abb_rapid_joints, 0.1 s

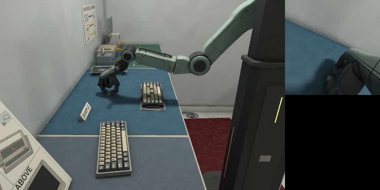R joints -82 32 71 -14 -69 22, 203 698 10, 0 0 -100, 49 87 0, 11, tips 22 35 129, 23 78 131, 8 52 89, -13 48 80. Torso joints 660. Base. Camera -941 527 505, 91 -1 -41, -1 -100 0
MoveAbsJ [-82.2,31.7,71.2,-13.5,-68.5,22.3], vmax, fine, tool0;
g_MoveTo 10.7;
Set_thumb [22.4,35.1,128.7];
Set_index [23.3,77.7,130.6];
Set_middle [8.3,52.1,89.5];
Set_ring [-13.2,48.4,79.9];
Set_torso [659.8];
Set_base [0.0,0.0,0.0];

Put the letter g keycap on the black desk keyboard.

MoveAbsJ [-82.2,31.3,70.4,-13.8,-67.0,22.7], vmax, fine, tool0;
g_MoveTo 10.8;
Set_thumb [22.4,34.9,129.5];
Set_index [23.4,77.1,130.3];
Set_middle [8.3,52.3,89.2];
Set_ring [-13.3,48.7,80.0];
